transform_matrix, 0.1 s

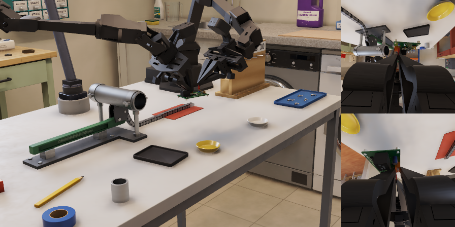R 449 61 133, 18 64 -75, -96 26 -1, 7. L 462 90 148, -23 -84 -50, 96 -28 1, 0. Camera 1240 -815 422, -67 68 -29, 72 70 -3
right matrix: -0.194 -0.965 0.178 0.449 -0.726 0.263 0.635 0.061 -0.660 -0.007 -0.752 0.133; gripper: 0.007
left matrix: 0.148 0.961 -0.233 0.462 0.475 -0.276 -0.836 0.090 -0.867 0.013 -0.497 0.148; gripper: 0.000

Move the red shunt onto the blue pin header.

right matrix: -0.192 -0.965 0.178 0.449 -0.730 0.262 0.631 0.060 -0.656 -0.009 -0.755 0.132; gripper: 0.003
left matrix: 0.150 0.960 -0.235 0.462 0.468 -0.278 -0.839 0.089 -0.871 0.016 -0.492 0.146
